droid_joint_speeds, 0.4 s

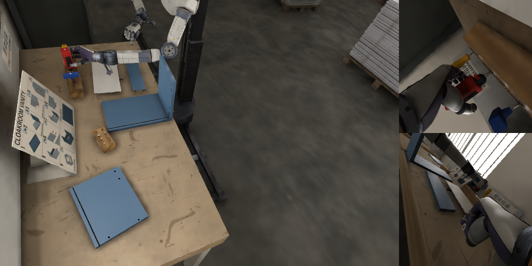R joints 31 39 -88 123 -24 -43 68, 368 33 914, 33 34 -88, 62 63 47, 0, tips 21 45 81, 17 48 124, 6 44 74, -10 40 66, -22 39 60. L joints 32 31 -28 67 -67 16 13, 768 293 1004, 98 20 -7, -19 98 10, 70, tips 15 -4 124, 21 -89 126, 4 -89 125, -13 -90 122, -28 -92 108. Torso joints 812. Base. Camera 715 1572 1888, -38 -53 -76, -90 40 16

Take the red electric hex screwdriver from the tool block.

[0.00, 0.00, 0.00, 0.00, 0.00, 0.00, 0.00, 1.00, 0.000, 0.000, 0.000, 0.000, 0.000, 0.000, 0.000, 0.000, 0.000, 0.000, 0.000, 0.000, 0.000, 0.000, 0.000, 0.28, -0.25, 0.17, -0.57, 0.09, 0.28, -0.37, 0.27, 0.000, 0.000, 0.000, 0.000, 0.000, 0.000, 0.000, 0.000, 0.000, 0.000, 0.000, 0.000, 0.000, 0.000, 0.000, 0.000, 0.000, 0.000, 0.000]
